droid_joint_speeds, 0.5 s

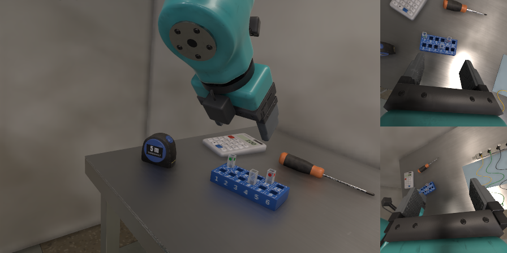R joints 2 14 102 -31 14 -153, 684 -392 345, 78 6 -63, -10 -97 -23, 94. L joints -35 59 64 116 -52 79, 719 -176 164, 68 16 -72, 22 -98 0, 71. Camera 383 -447 284, 61 73 -31, 78 -61 10

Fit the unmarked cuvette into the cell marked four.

done
